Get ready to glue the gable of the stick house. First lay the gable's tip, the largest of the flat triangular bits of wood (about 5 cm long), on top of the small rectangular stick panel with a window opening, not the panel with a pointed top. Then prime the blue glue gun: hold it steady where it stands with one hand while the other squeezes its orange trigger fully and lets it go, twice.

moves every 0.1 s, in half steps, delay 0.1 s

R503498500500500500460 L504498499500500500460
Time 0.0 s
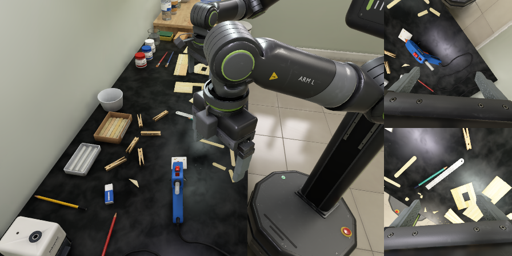C544 R508620436500600500440500580110e556571491 L514594323500600500560500420110e584558333

R498498491500504500460 L502502499502496503460
R492496479500508500460 L499506498508492507460
R484494465500514500500 L496512498514486512460
R474494452501522502500 L495516496517482517500
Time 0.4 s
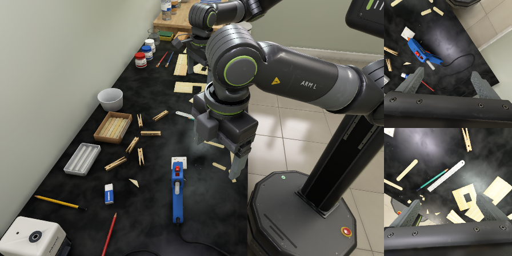C544 R506620433500600500444500583109e555573488 L513595323497600504563505422086e585559333

R470494443501526502460 L495518496519478519500
R469492438500526500460 L493516498520476517500
R466490438500528500460 L494512499520476517500
R466490438500528500464 L496510498520478517500
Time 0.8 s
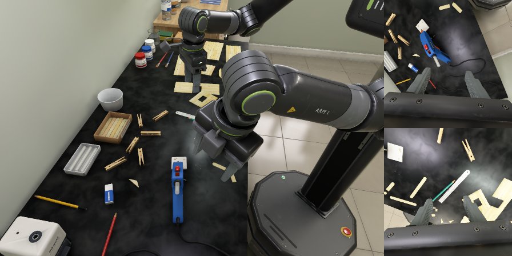C544 R498619419500600500464500593046e548582469 L511599322480596518574527439068e591567330

R466490438500528500500 L496508498523478518500
R466490438501528502500 L498504497523476518500
R468488437500528503500 L499502496523476515500
R468488437498528501500 L499500498523478515500
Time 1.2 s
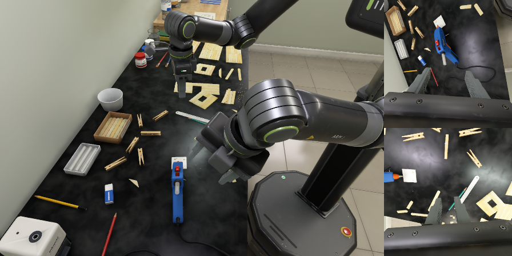C544 R491617407500600500482500598024e543584455 L510601322466590527578543456068e595572328

R465488436500528500500 L500496500523478515500
R465488436501528502500 L502494499523478515500
R468486437501528502500 L503492498525478514500
R468486437498528501500 L504490499527478513500
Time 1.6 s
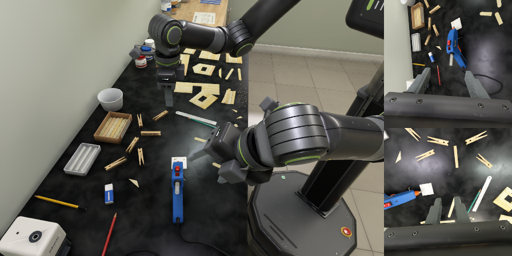C544 R482615391501600501507499600024e536582435 L509600321449578537578559482068e603579327

R466484438498528501500 L506488498527478513500
R466484438501528502500 L507486500527480513500
R466484438501528502500 L507484500527480513500
R466484438498528501500 L509482498527480513500
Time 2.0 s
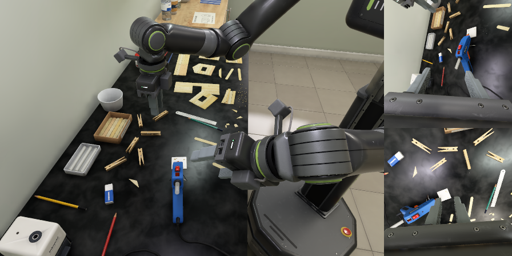C544 R474612377501600501528499596024e530576420 L510597321436565542573568507068e609584327

R468484437498528501500 L510480497527482513500
R466482438500528503500 L513478498528482511500
R469482438501528502500 L515478497530482510500
R470482443500526500500 L516476495531482512500
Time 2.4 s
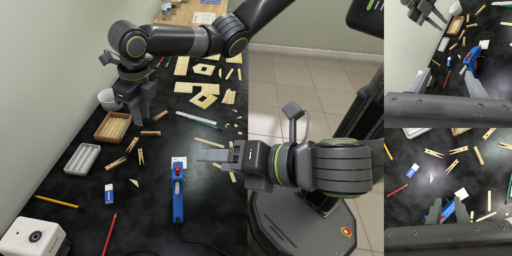C544 R467610365500600500546499589024e526568410 L512594321426551544566569529068e614588328

R474484447498522501500 L516478495528484511500
R478486457500520503500 L515480497524488509500
R483488467500516503500 L512480496519490509500
R491490477498510501500 L510486497514492505500
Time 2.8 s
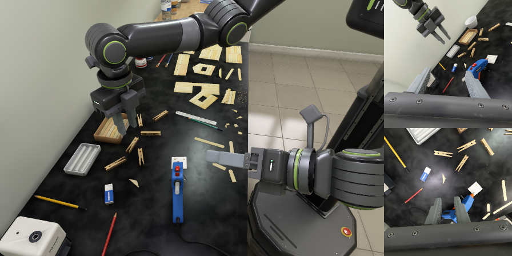C544 R460607353500600501561499579024e520552395 L514589319417535544555566551068e621592330

R498492487500506500500 L509490498510496503500
hold
hold
R505498504
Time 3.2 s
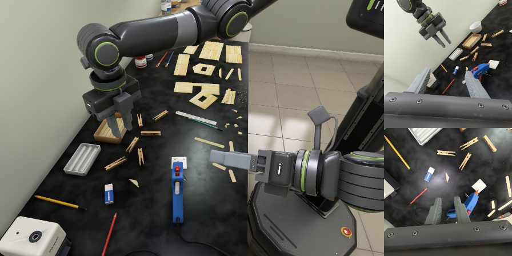C544 R459606351501600501563499578024e519548393 L515588319416533544554564555068e622593330

hold
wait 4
L506498501
hold
hold
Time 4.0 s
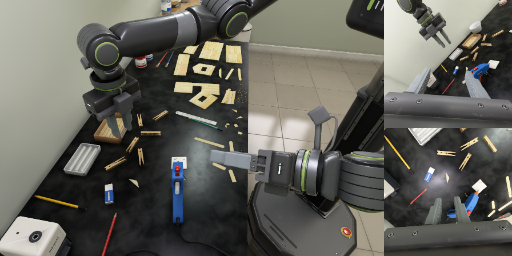C544 R459606351500600501563499578024e519548393 L516588319416533544554564555068e622593330

hold
R506498501
R506504501e498498494 L503504500e495504494
R507514502e499512496 L503516500e495516494
R507526502e499522496 L503528500e496528495
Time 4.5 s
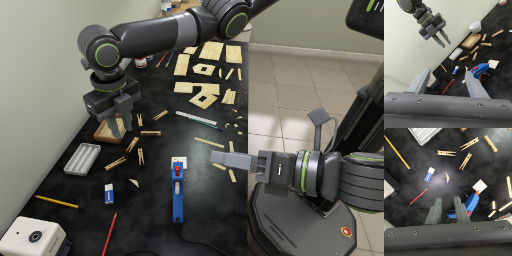C544 R459608351500600500563499578024e519550393 L516590319416533544554564555068e622595330

R506536501e498528494 L503536500e496536495
R506544501e498532494 L503544500e496540495
R506552501e498532491 L503552500e499542496
R504548502e497530492 L503552500e499542496
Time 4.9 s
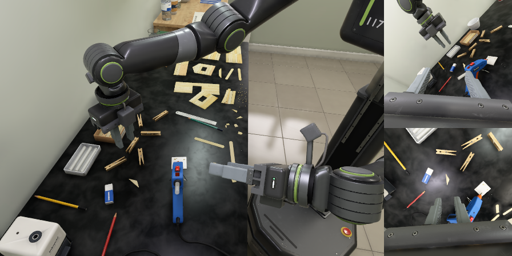C544 R459619351500600500563499578024e520559393 L515600319416533544554564555068e623604330

R505540504e498534494 L503544500e498542494
R505540504e499534496 L503542500e496540495
R507542502e498532494 L503542500e496540495
R506540501e498532494 L503542500e498540494
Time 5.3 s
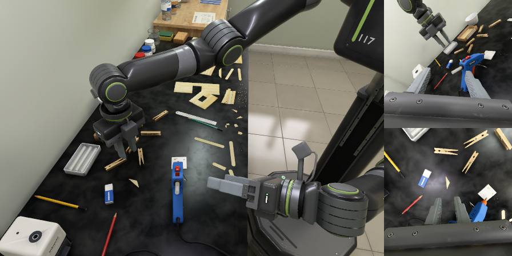C544 R459628351500600500563499578024e519566393 L515609319416533544554564555068e623611330

R506538501e498534494 L503540500e496540495
R506538501e499534496 L503540500e496540495
R507538502e499534496 L503540500e496540495
R507538502e499532496 L503538500e496540495
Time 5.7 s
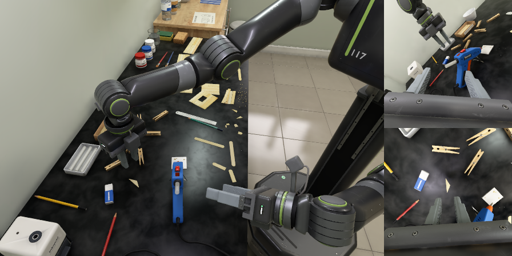C544 R459638351500600500563499578024e520578393 L515620319416533544554564555068e623623330

R504540502e498532494 L503540500e498540494
R504542502e498534494 L503542500e498542494
R506540501e499536496 L503542500e498542494
R507540502e499536496 L503542500e498542494
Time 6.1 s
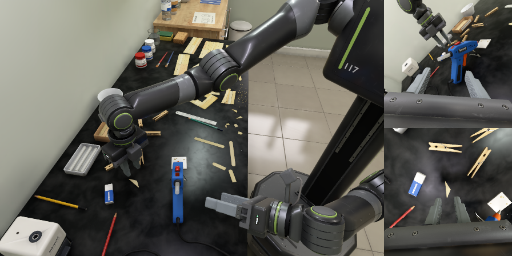C544 R459647351500600500563499578024e519585392 L516628319416533544554564555068e623630330

R507536502e499534496 L503538500e496540495
R504528502e498534497 L503530500e495538494
R504518502e498524497 L503520500e494528492
hold
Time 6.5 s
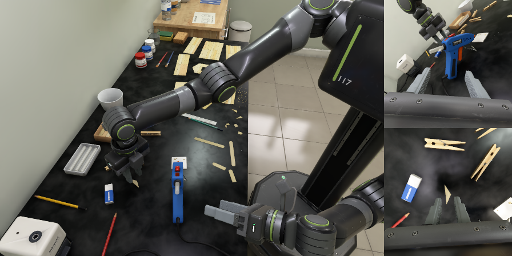C544 R459655351500600500563499578024e519597393 L516637319416533544554564555068e622641330

hold
hold
hold
R506500501
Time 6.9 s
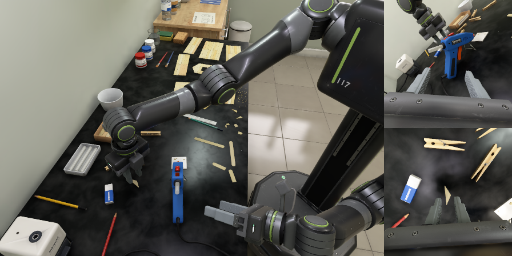C544 R459655351500600500563499578024e519597393 L516636319416533544554564555068e622642330

L502500499
R504504502498500501500
R504512505
R502522506
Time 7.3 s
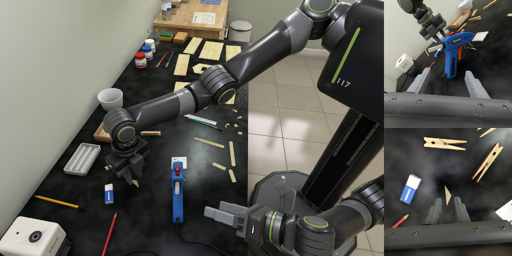C544 R459656351500600500563500578024e519597393 L516637319416533544554564555068e622642330

R501524504
R504520502
R507512502
R507506502
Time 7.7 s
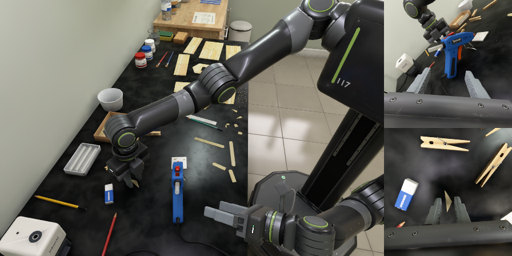C544 R458662351500600500563500578024e519595392 L516637319416533544554564555068e622642330

hold
hold
R507502502500500500497
R507502502500500500496
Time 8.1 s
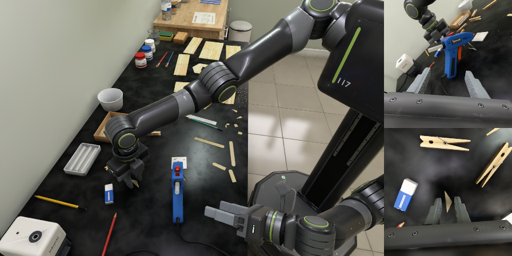C544 R458662351500600500563500578024e519594391 L516637319416533544554564555068e622641330

hold
hold
R508502504500500500497
hold
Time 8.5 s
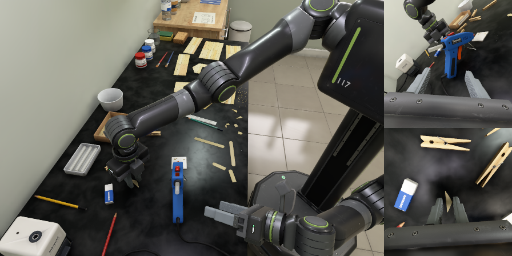C544 R458662351500600500563500578017e519594391 L516637319416533544554564555068e622641329

R508502504500500500497
hold
R506502505500500500497
hold
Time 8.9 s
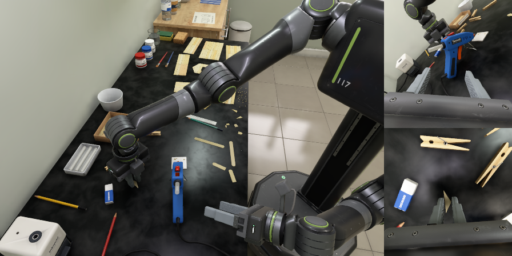C544 R458662351500600500563500578012e519594391 L516637319416533544554564555068e622641329

R506502505500500500497
hold
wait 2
R507500502 L503496500
R507490502e502488499 L503488500e498488497
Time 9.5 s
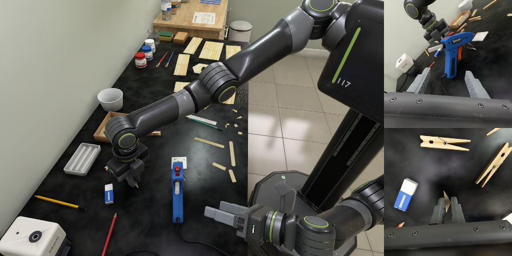C544 R458662351500600500563500578012e519594391 L516637319416533544554564555068e622641330

R508476504e502474499 L501474502e498472497
R505458504e499460498 L501460502e498460497
R508446504e500460500 L503448500e495458494
R508446504e500460500 L504450499e495458494
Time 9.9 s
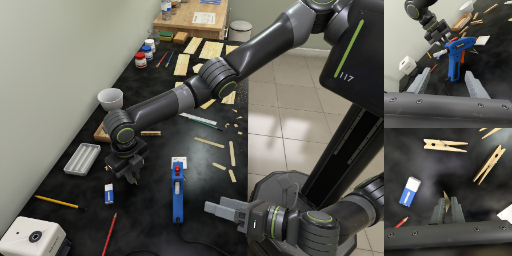C544 R458656351500600500563500578012e519591392 L515630319416533544554564555068e622637330

R507454502e499454496 L503458500e498458494
R506458501e498450494 L503462500e498458494
R506458501e498452494 L503460500e496458495
R507460502e498452494 L503462500e499460496
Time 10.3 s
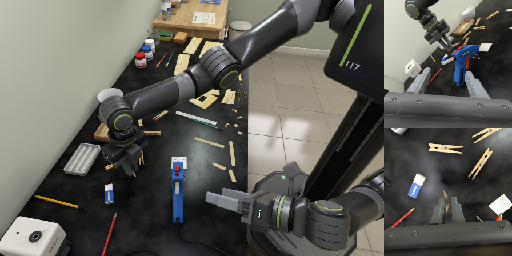C544 R458646352500600500563500578012e519583392 L515620319416533544554564555068e622628329

R507462502e498452494 L503464500e499460496
R505462504e498452494 L503464500e499460496
R507460502e498452494 L503462500e498460494
R507456502e499452496 L503460500e498458494
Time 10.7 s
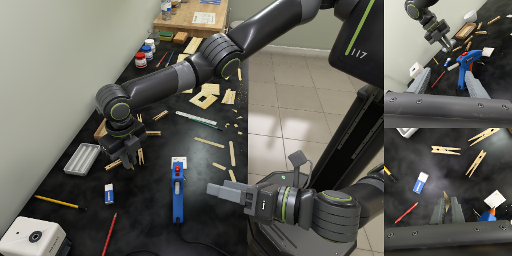C544 R458637352500600500563500578012e519573392 L515611319416533544554564555068e622618330

R507458502e498450494 L503462500e498458494
R507468502e498446491 L503470500e499460496
R507484502e497458490 L503484500e500474497
Re498478491 Le499488496
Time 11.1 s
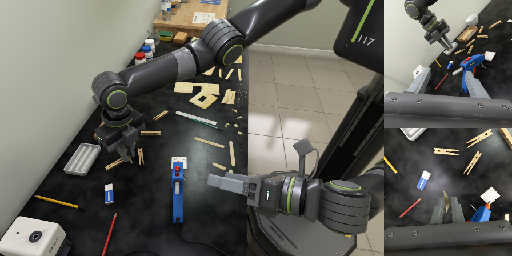C544 R458631351500600500563500578012e519566392 L516605319416533544554564555068e622611330

hold
hold
hold
R517498523500494500500
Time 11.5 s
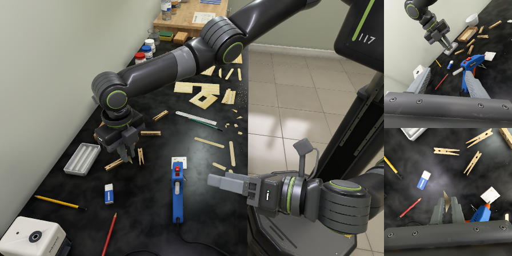C544 R458631351500600500563500578012e519564391 L515606319416533544554564555068e622611330

R529502543500484500500
R540508565500474500500
R547510577498468501500
R553514585500464500500
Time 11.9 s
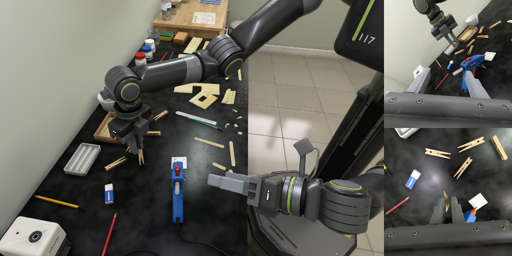C544 R464632361500600500551501586012e523579402 L515605319416533544554564555068e622611330

R553512585502462499500
R553512585502462499500
R553514585500464500500
R551514586500464500500
